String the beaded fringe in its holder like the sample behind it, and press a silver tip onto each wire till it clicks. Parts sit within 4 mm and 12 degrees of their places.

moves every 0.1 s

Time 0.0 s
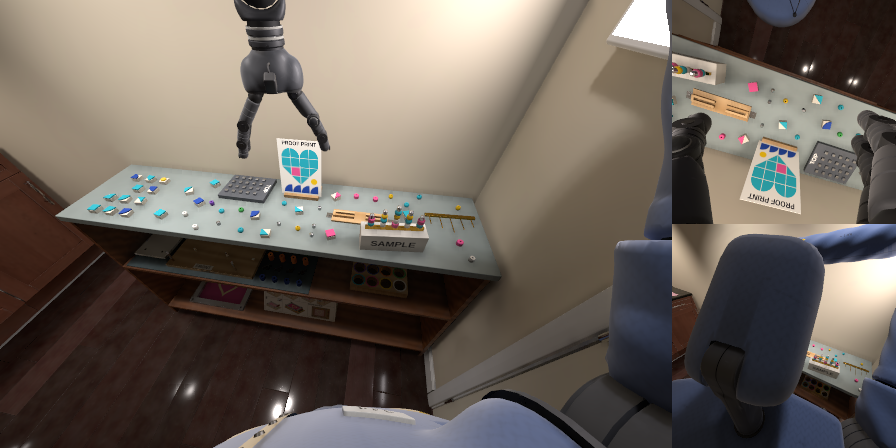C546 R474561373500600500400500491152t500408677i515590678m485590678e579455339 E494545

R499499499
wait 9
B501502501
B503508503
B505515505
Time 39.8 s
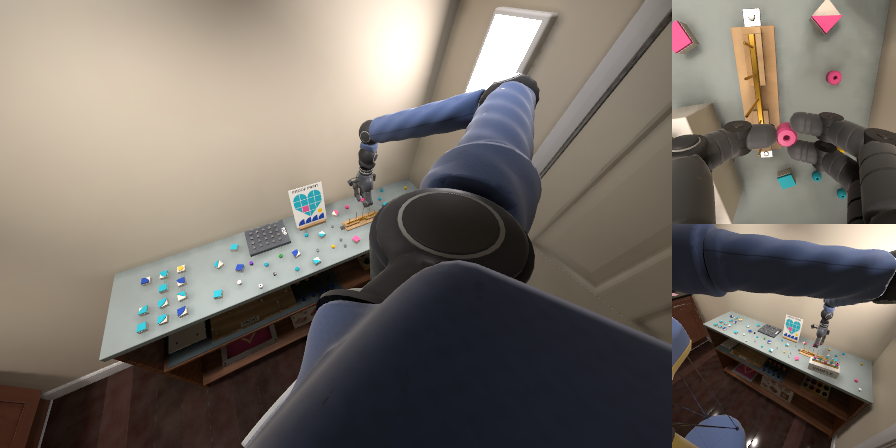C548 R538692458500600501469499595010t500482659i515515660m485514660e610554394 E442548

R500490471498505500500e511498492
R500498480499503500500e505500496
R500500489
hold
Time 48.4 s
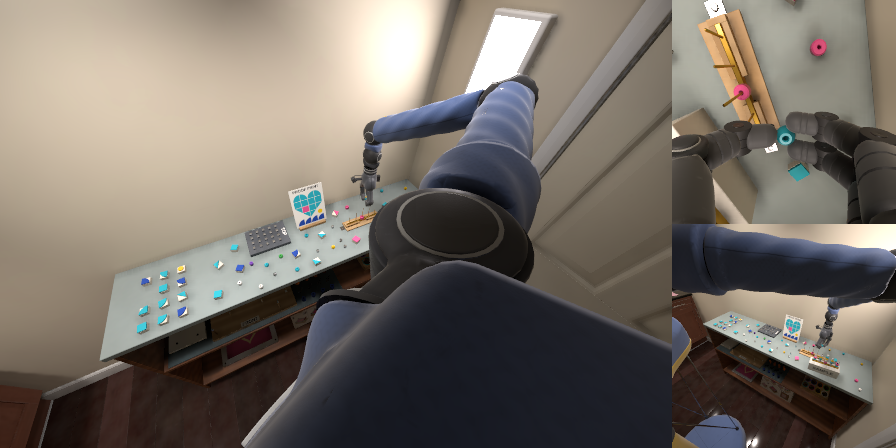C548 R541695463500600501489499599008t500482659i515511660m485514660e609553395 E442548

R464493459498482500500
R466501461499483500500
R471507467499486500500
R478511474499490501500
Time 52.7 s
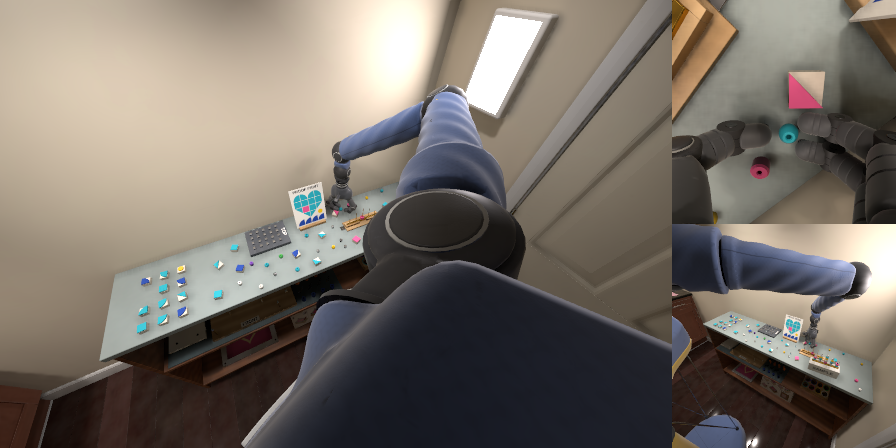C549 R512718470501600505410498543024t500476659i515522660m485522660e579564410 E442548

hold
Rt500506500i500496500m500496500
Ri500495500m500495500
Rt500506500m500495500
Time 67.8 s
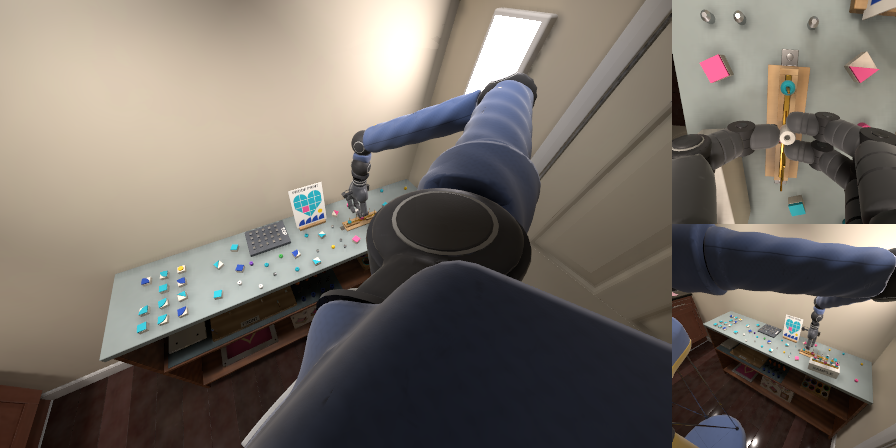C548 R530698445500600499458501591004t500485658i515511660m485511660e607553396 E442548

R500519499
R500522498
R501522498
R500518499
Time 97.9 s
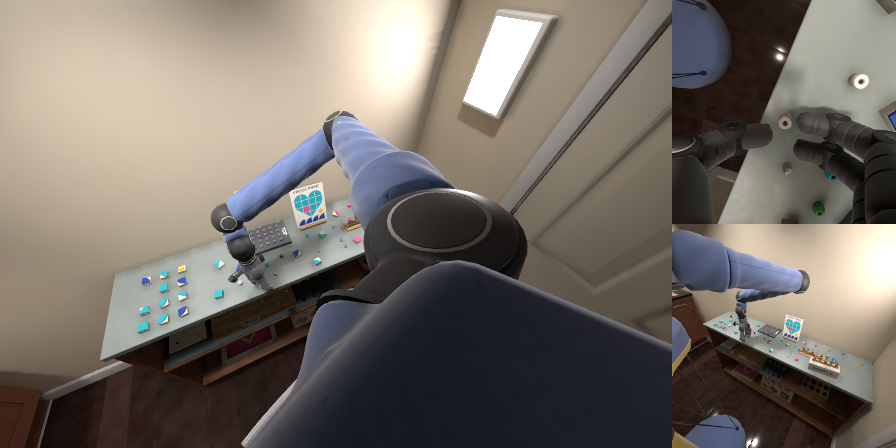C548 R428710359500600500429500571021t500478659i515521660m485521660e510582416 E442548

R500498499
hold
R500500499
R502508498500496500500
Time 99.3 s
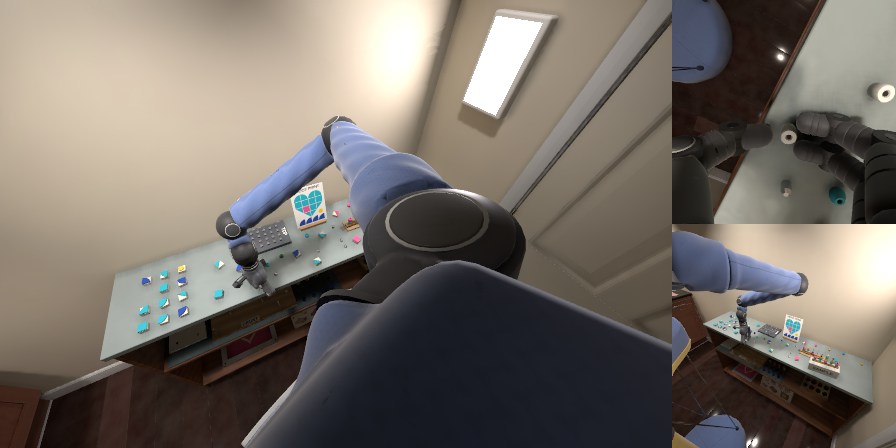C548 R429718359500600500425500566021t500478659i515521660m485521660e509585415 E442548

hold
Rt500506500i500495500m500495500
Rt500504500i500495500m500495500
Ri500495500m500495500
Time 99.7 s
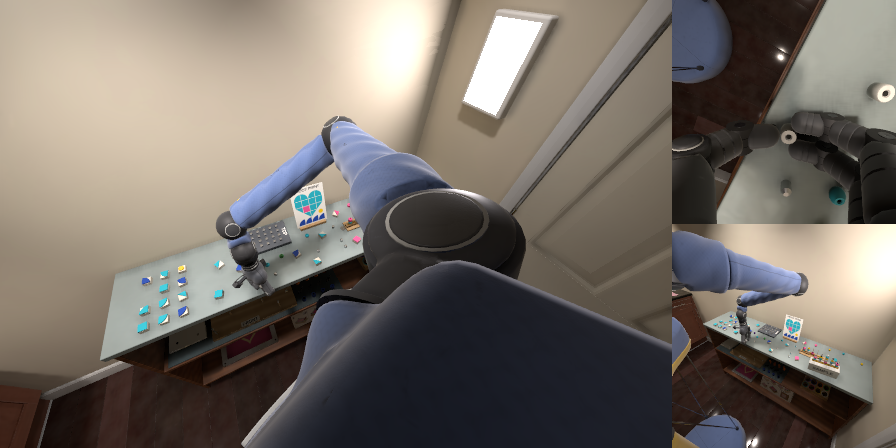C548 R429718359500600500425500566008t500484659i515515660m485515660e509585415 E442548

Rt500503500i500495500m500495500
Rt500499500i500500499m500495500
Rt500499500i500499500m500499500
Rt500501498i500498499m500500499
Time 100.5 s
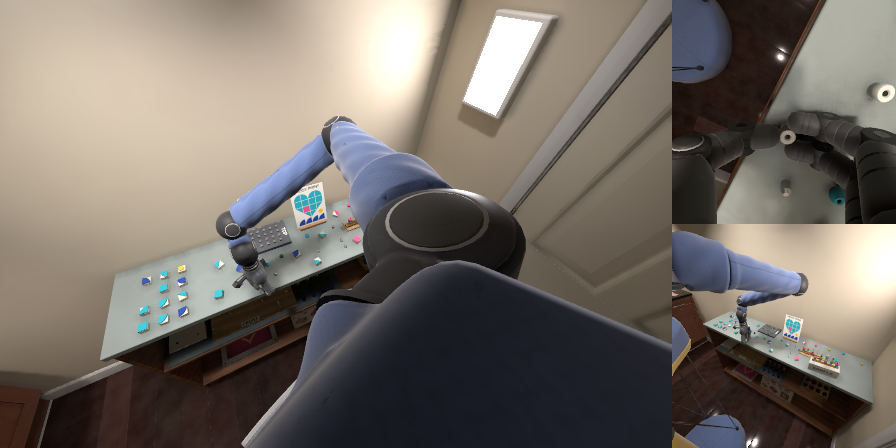C548 R429718359500600500425500566004t500486658i515512660m485512660e509585415 E442548

hold
R502489501
R507480504500502500500
R519477514500505500500
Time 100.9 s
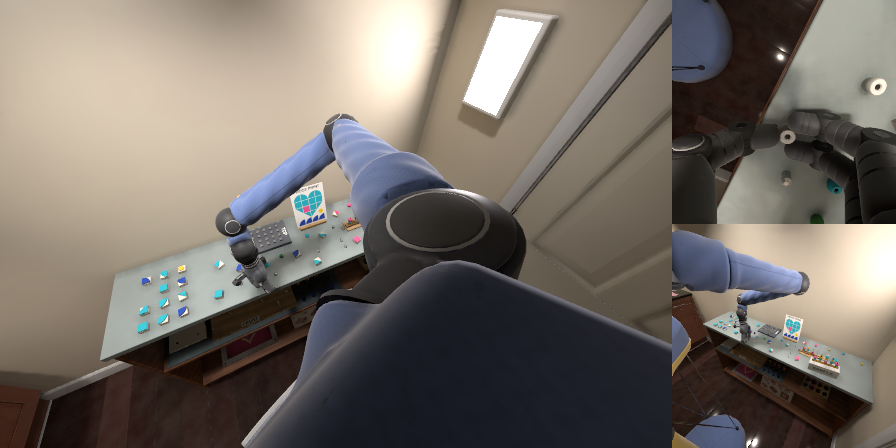C548 R430715359500600500425500566004t500485659i515512660m485511660e512583416 E442548

R532479524500507500500
R540484531500509500500e553482507
R544489535500510500500e558481505
R545491536500510499500
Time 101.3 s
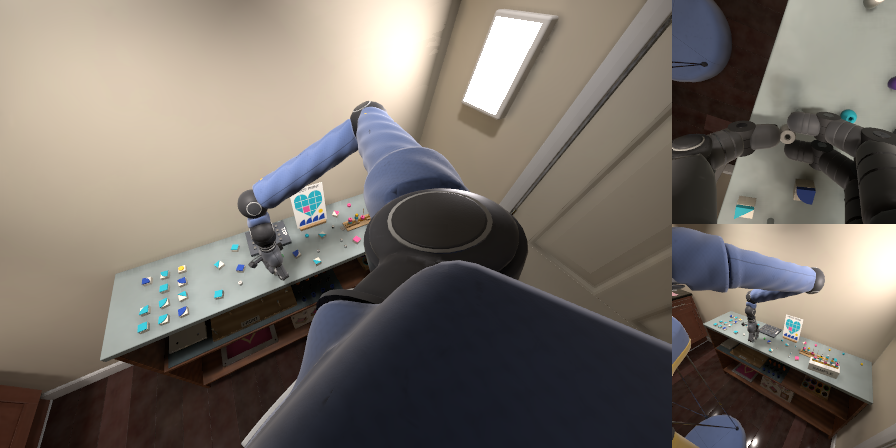C548 R446707373499600500435500576004t500485659i515512660m485511660e534575418 E442548

R545491535500511499500
R545491536500511500500
R545491536500510500500
R547490536501510500500
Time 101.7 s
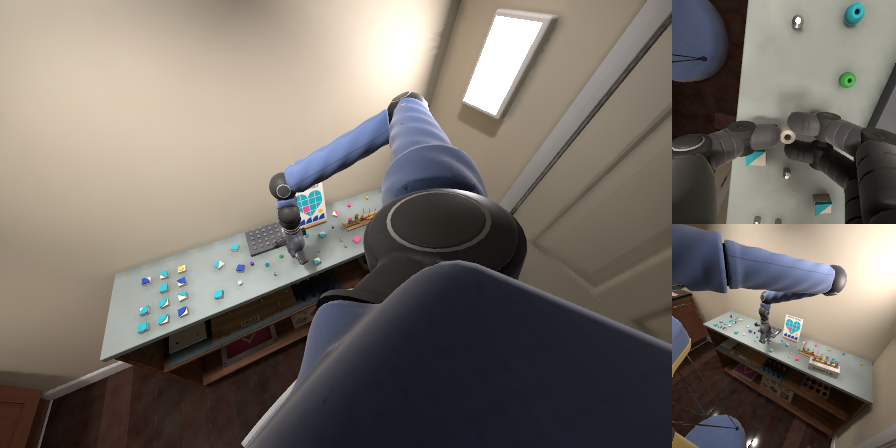C548 R466704389500600500447500585004t500485659i515512660m485511660e560569416 E442548

R545491535501511500500e551482489
R545491536500511499500
R545491535500510499500
R545491536500510500500
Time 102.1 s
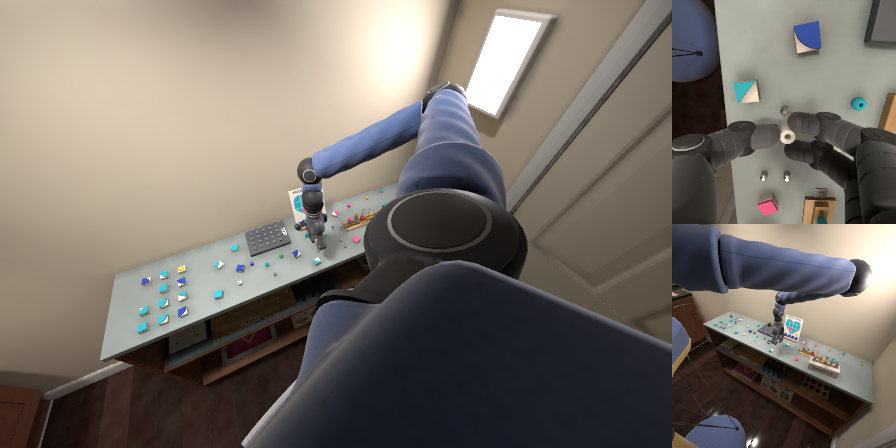C548 R486700405500600500462500592004t500485659i515512660m485511660e581562410 E442548

R546490536501511500500
R546490535501511500500
R545490536501511500500
R544491535500510500500
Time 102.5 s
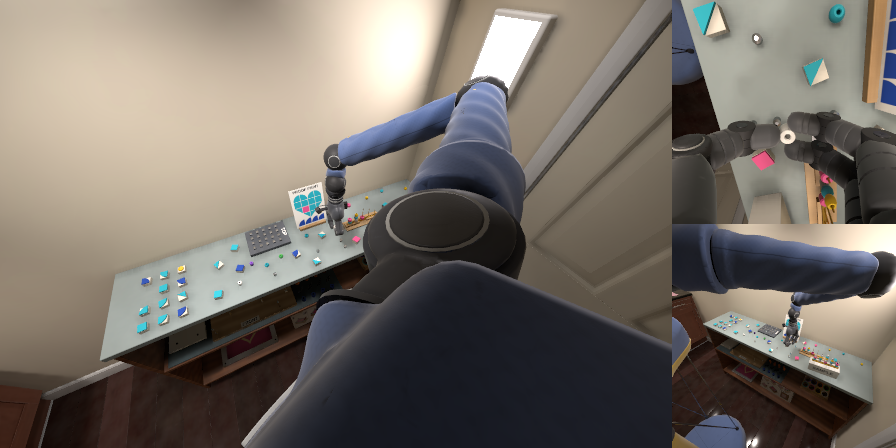C548 R506697421500600500478500597004t500485659i515512660m485511660e598555402 E442548

R546491536500510499500
R545491536501510499500e525493485
R545491536501511500500e522495486
R544491534501511500500
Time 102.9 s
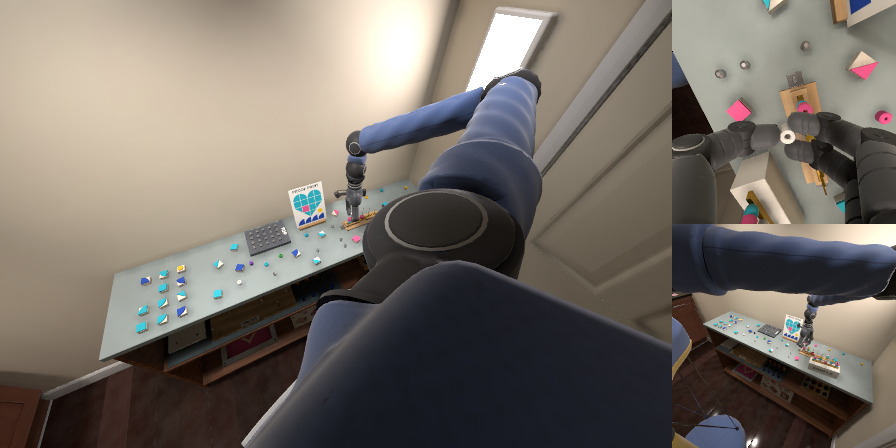C548 R526692438500600500493500600004t500485659i515512660m485511660e610550394 E442548

R543493533501510500500
R536499528500508500500
R528503522500506499500
R519506515501504499500
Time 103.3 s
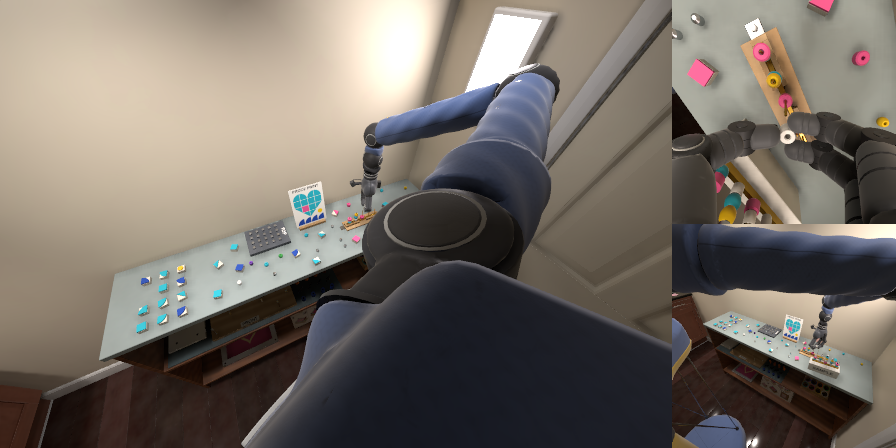C548 R542692451500600499506501600004t500485659i515512660m485511660e613548391 E442548

R512506508501503500500
R506503502
Re499505502
hold
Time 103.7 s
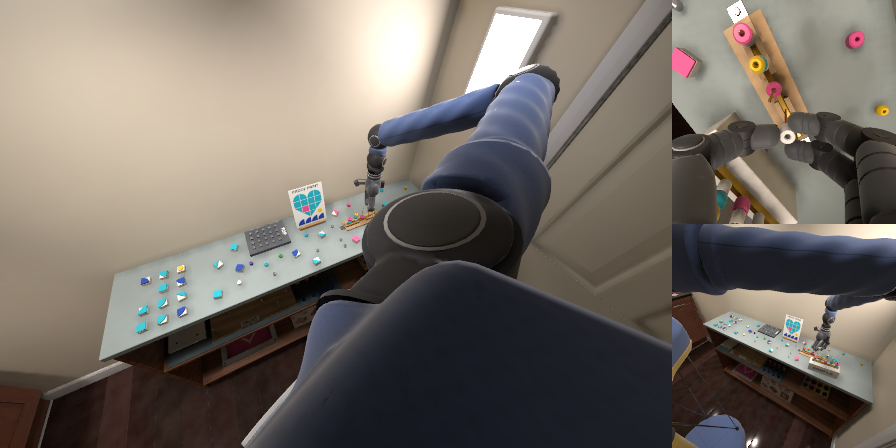C548 R546695453500600500509500600004t500485659i515512660m485511660e614549391 E442548

hold
Rm500498499
hold
hold
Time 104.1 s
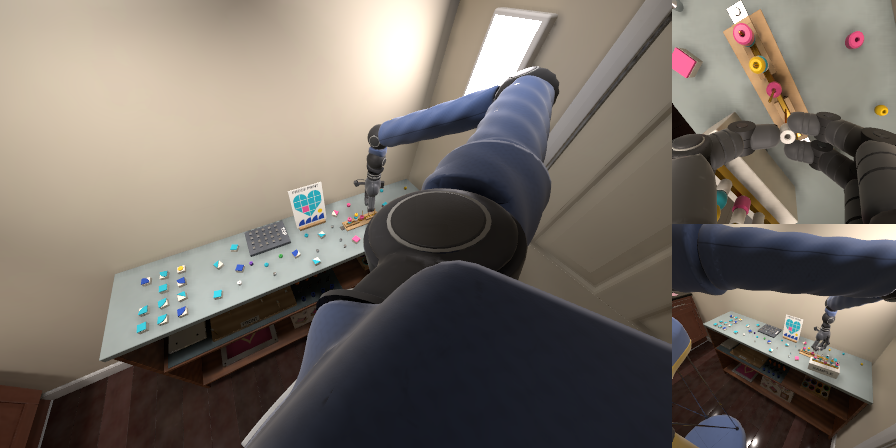C548 R546695453500600500509500600004t500485659i515512660m485511660e614549391 E442548

R500504498
R501511498
R501516498
R500520498
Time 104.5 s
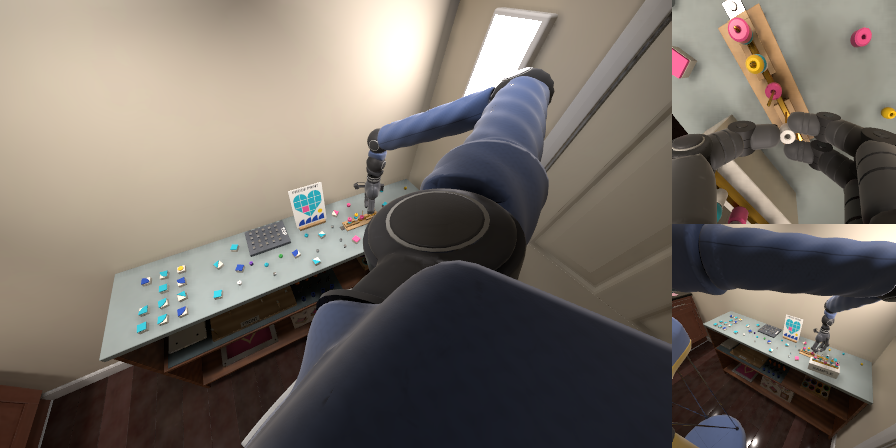C548 R546700453500600500509500600004t500485659i515512660m485511660e612550393 E442548

R500522498
R501522499
R500517499
R501512498
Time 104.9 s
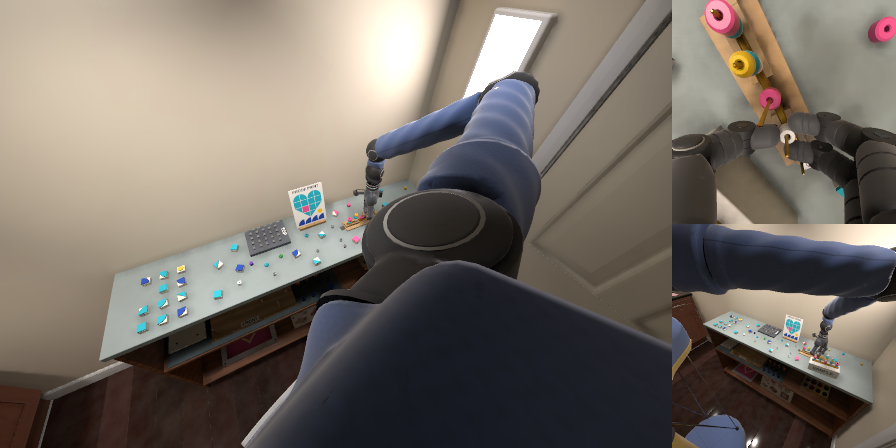C548 R546710453500600500509500600004t500485659i515512660m485511660e608552396 E442548

R500505498
R500500498
hold
hold
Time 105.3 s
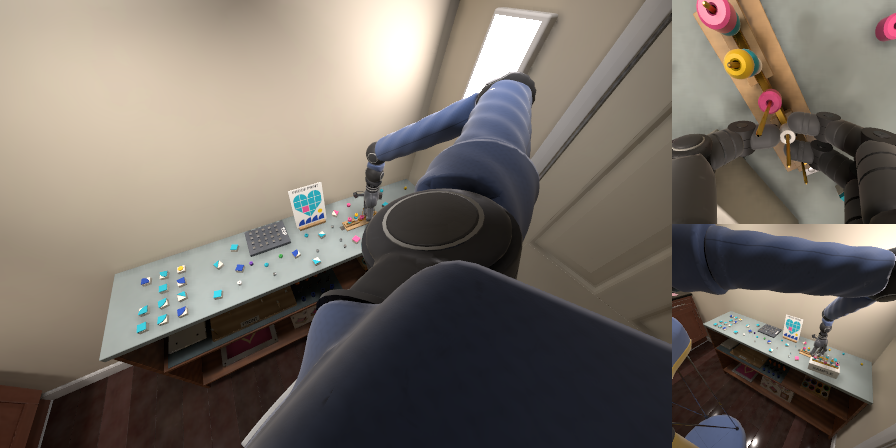C548 R546712453500600500509500600004t500485659i515512660m485511660e607553396 E442548

Rt500501500m500499499
R500497499t500501500i500499500
Rt500499500i500501500m500501500
R500496499t500498500i500502500m500503500
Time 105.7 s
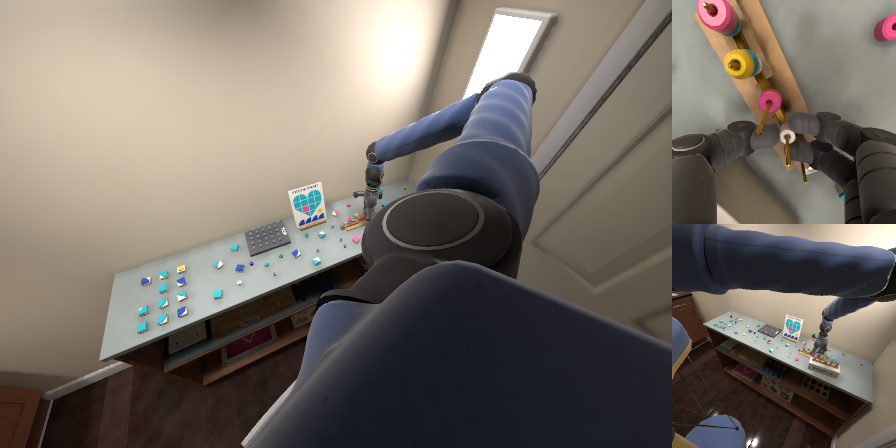C548 R546711453500600500509500600004t500485659i515513660m485511660e607553396 E442548

R500489498t500496500i500504500m500504501
R499479497t500495500i500505500m500505500
R494465495500498500500t500493500i500509500m500510500
R488456491500495500500i500507500
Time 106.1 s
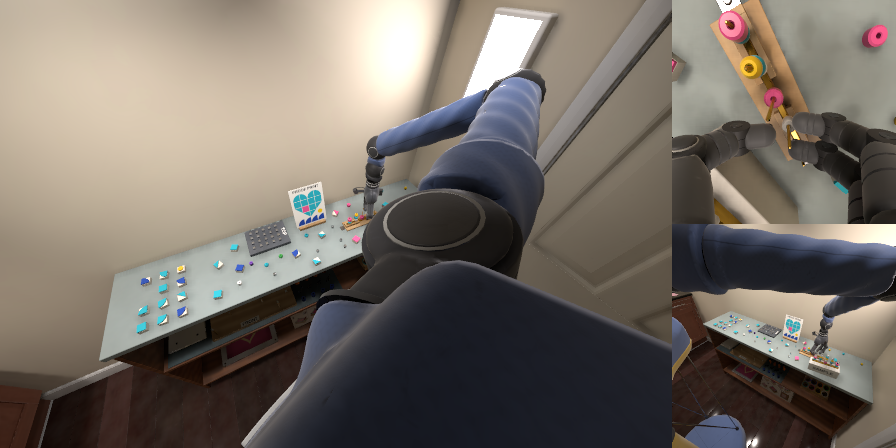C549 R544703452500600500508500600016t500479659i515518660m485517660e611550393 E442548

R476458484500491500500e507499496
R464467477499487499500m500502500e497503503
R455482473499484499500e485506512
R450496470499482499500e477507516
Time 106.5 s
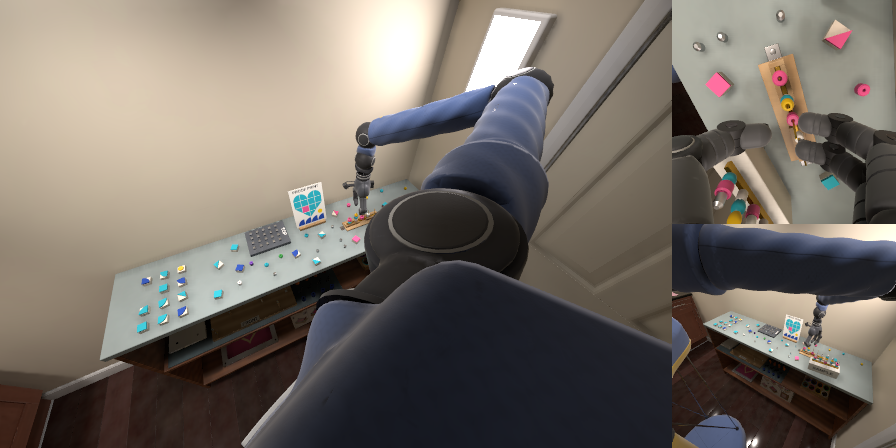C548 R530689444500600501489499599024t500476659i515523660m485523660e611550393 E442548

R449504469499482500500e473509517
R449506468499482500500
R450506468500482500500
R451506468500482500500
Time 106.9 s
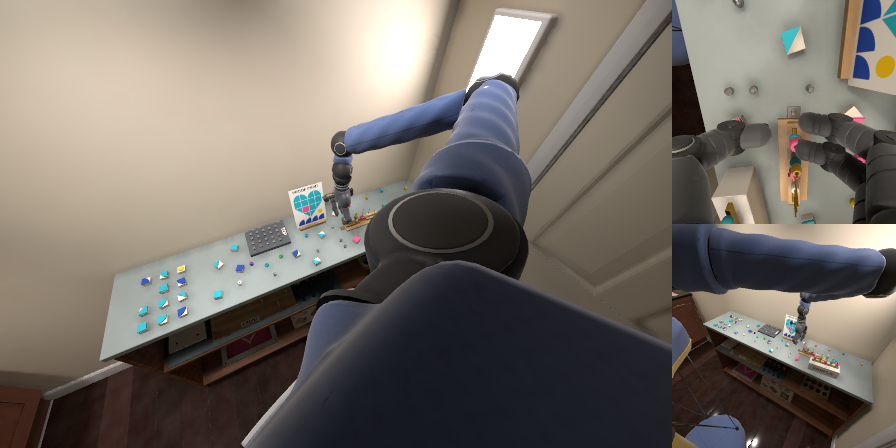C548 R511692432500600500466500594024t500476659i515523660m485523660e599555401 E442548

R450505468500482500500
R450505468500482500500
R450506468499482500500e458511518
R451506469499482501500
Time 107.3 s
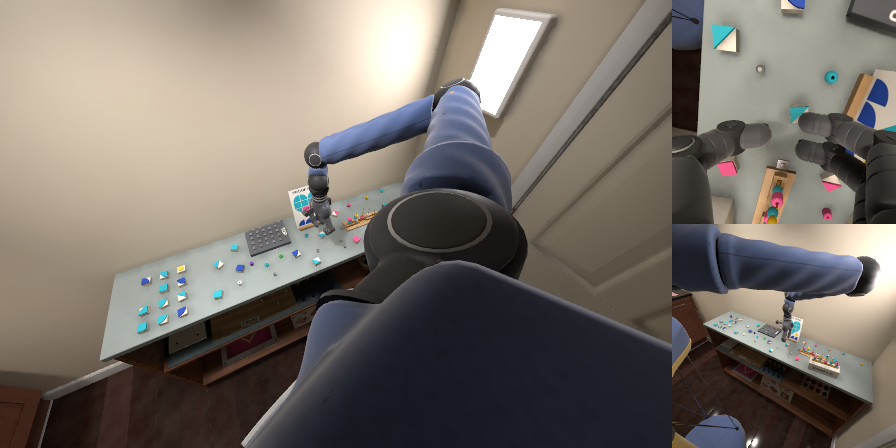C548 R486695418501600500439500579024t500476659i515523660m485523660e582560410 E442548

R450505469500482501500
R452506468500482500500
R451506469500482500500
R450506470500482500500e447511510
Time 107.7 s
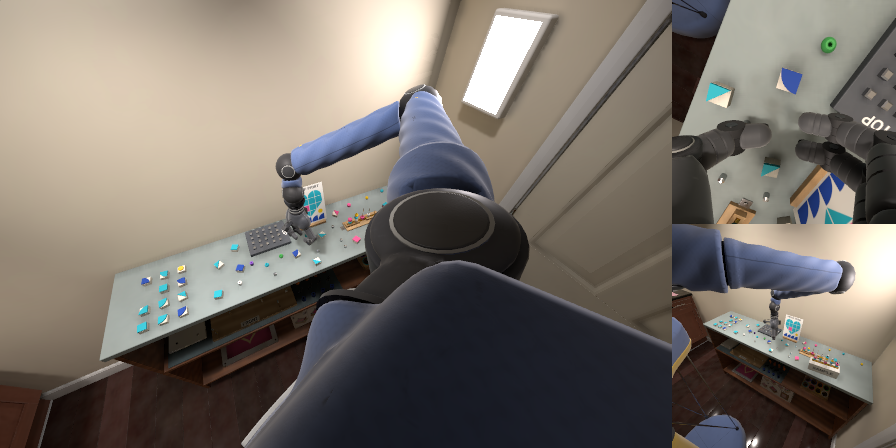C548 R464699405500600500419500559024t500476659i515523660m485523660e561566416 E442548

R451506469500482500500
R451505469500482501500
R453506469500483500500
R455506472500484500500
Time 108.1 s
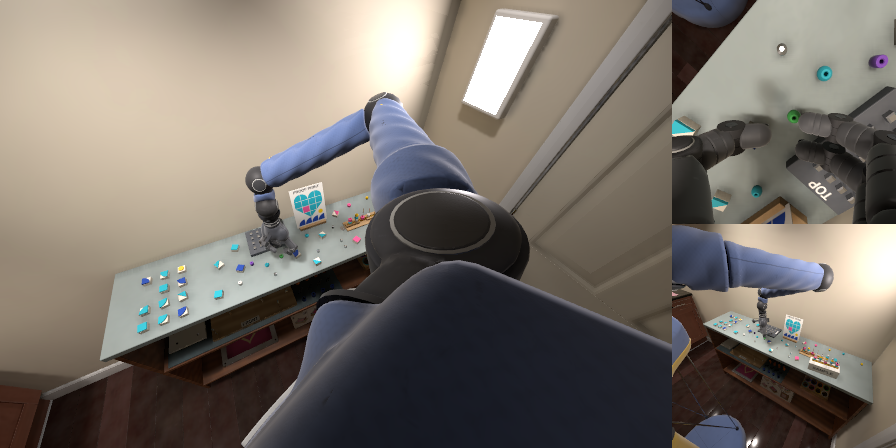C548 R443702392501600500406501535024t500476659i515523660m485523660e537572419 E442548

R463511477500487501500e458511498
R474515483500490501500e470508498
R485515490500494501500
R494512494
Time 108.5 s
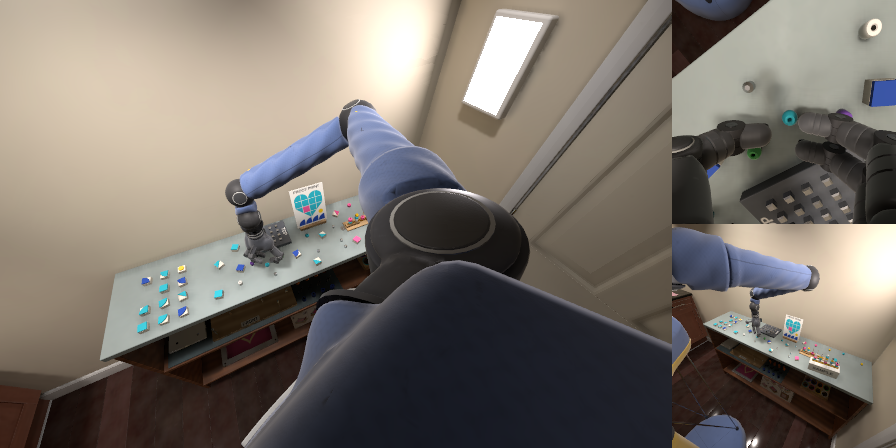C548 R430709385500600500402500520024t500476659i515523660m485523660e522576418 E442548

R499506497
hold
hold
hold
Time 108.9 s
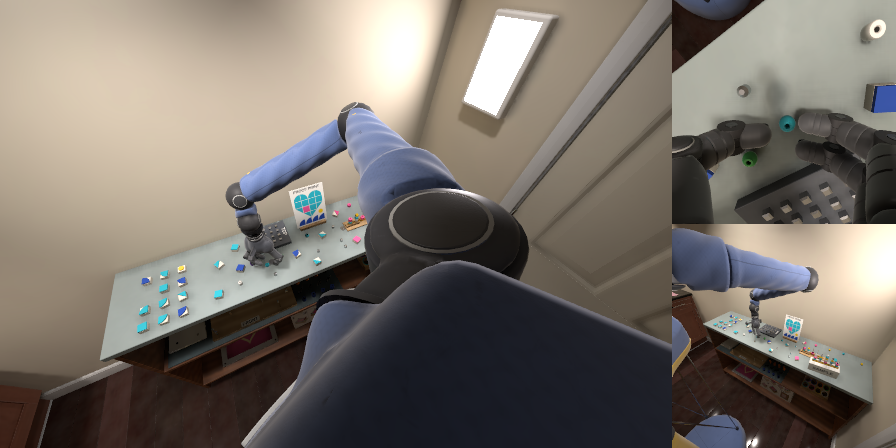C548 R430710385500600500402500519024t500476659i515523660m485523660e521577418 E442548

R500508500
R501516500
R501516500
R500512500
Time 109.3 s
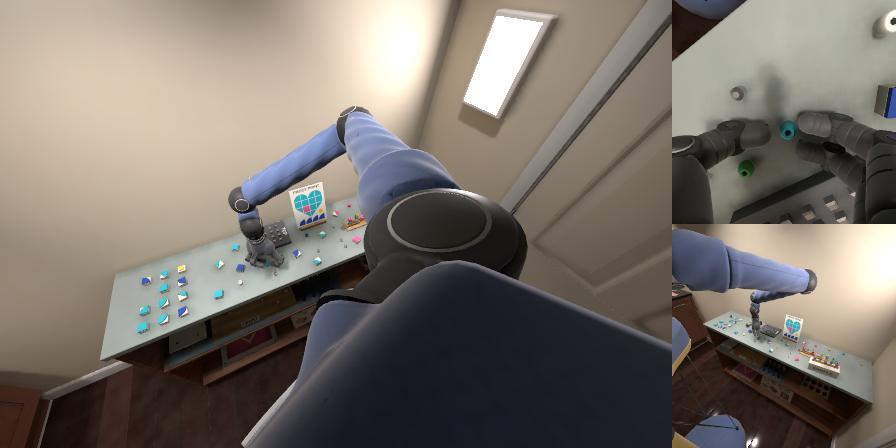C548 R430716385500600500402500520024t500476659i515523660m485523660e520580417 E442548

R501506498
hold
hold
R500499499
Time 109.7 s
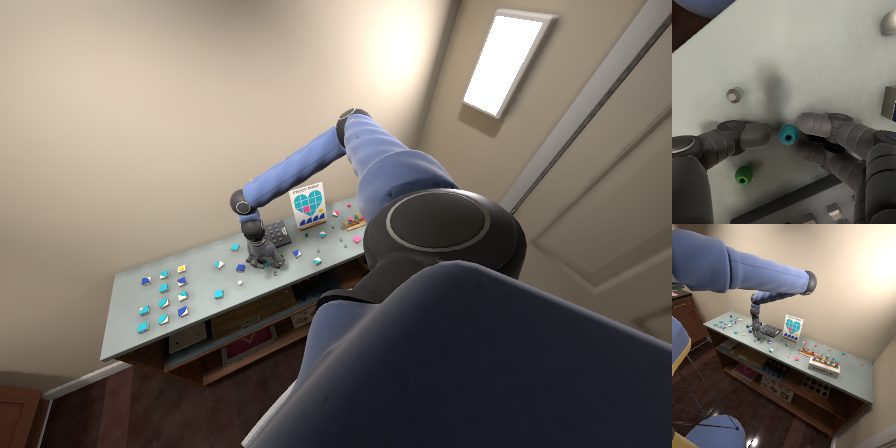C548 R430718385500600500402500520024t500476659i515523660m485523660e520581417 E442548

Rt500499500
hold
Rt500505500i500495500m500495500
hold
Ri500495500m500495500
Rt500503500i500495500m500495500
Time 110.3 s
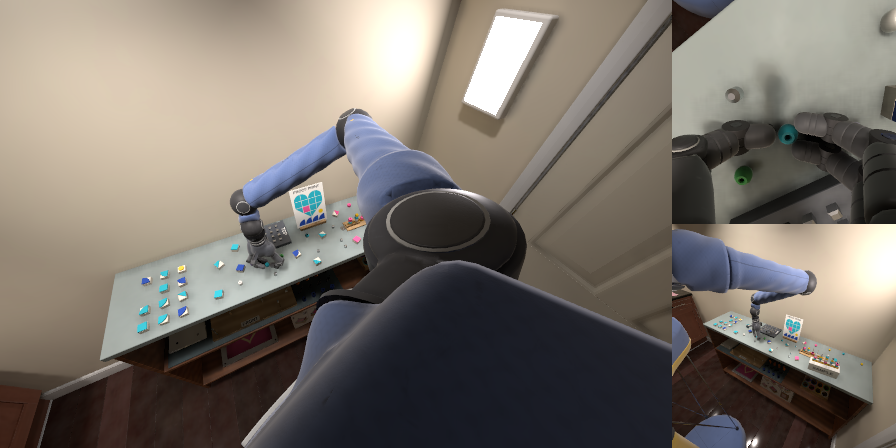C548 R430718385500600500402500520015t500481659i515518660m485518660e520581417 E442548

Rt500503500i500495500m500495500
Rt500503500i500495500m500495500
Rt500501500i500495500m500495500
Rt500500499i500500499m500500499
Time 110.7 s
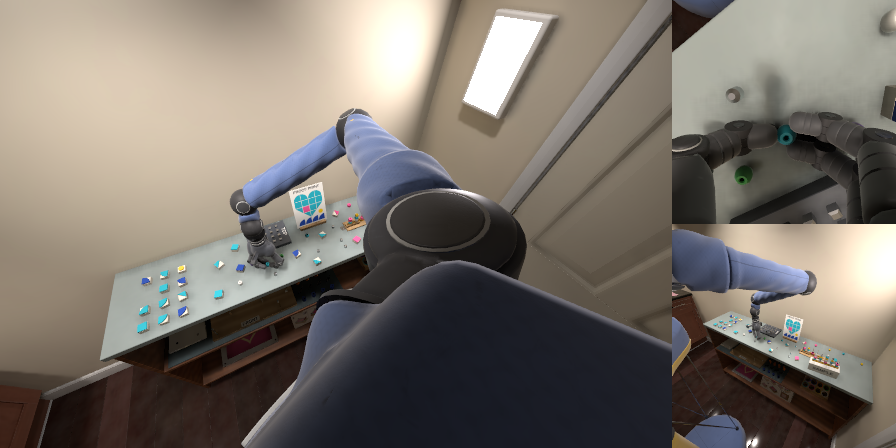C548 R430718385500600500402500520009t500483659i515514660m485514660e520581417 E442548

Rt500502498i500499499m500499499
Rm500500499
Rm500499499
hold
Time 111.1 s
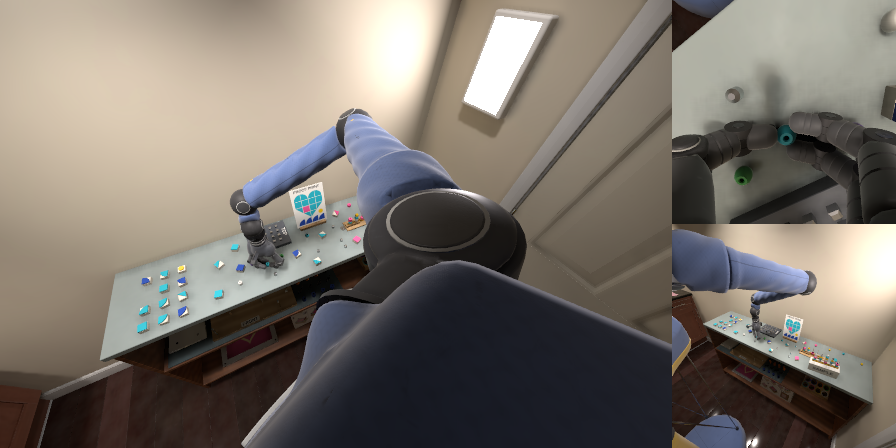C548 R430718385500600500402500520009t500483658i515514660m485513660e520581417 E442548

Rt500502500m500498500
hold
hold
R502489500
